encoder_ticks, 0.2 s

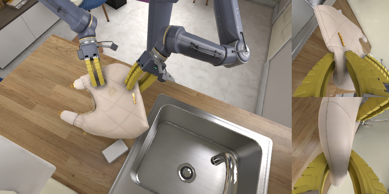R joints 86 35 -96 104 -147 51 -49, 720 -47 1058, 64 47 -61, 52 33 79, 27. L joints 58 31 -51 108 -156 91 71, 689 81 1058, 55 -42 -72, 41 -62 67, 27. Camera 1042 239 1656, -48 -14 -87, -33 94 3
3031,2447,961,3234,374,2624,1496,27,2710,2397,1473,3275,268,3087,2861,27

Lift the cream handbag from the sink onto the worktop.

3036,2519,951,3249,433,2570,1446,18,2763,2356,1382,3264,251,3063,2954,19
